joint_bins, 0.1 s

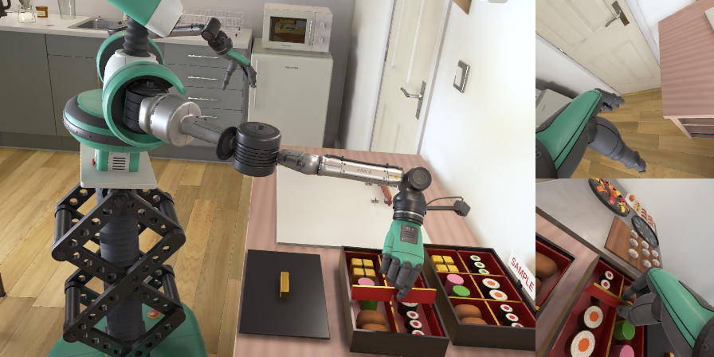R joints 88 53 -85 31 48 -95 95, 473 -690 78, -12 -3 -99, -47 -88 8, 0, tips 14 40 125, 16 55 125, 6 45 64, -10 42 56, -22 41 52. L joints 65 96 -42 132 74 -75 50, 423 339 211, 0 0 -100, -98 -18 0, 96, tips 15 12 123, 21 -106 124, 4 -106 125, -13 -107 122, -28 -104 102. Torso joints 253. Base. Camera -73 -1354 689, 32 85 -43, 95 -32 7

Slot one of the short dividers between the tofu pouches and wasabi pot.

127 126 128 125 128 129 127 0 128 128 128 128 128 128 128 128 128 128 128 128 128 128 128 128 128 128 128 128 128 128 255 128 128 128 128 128 128 128 128 128 128 128 128 128 128 128 128 128 128 128
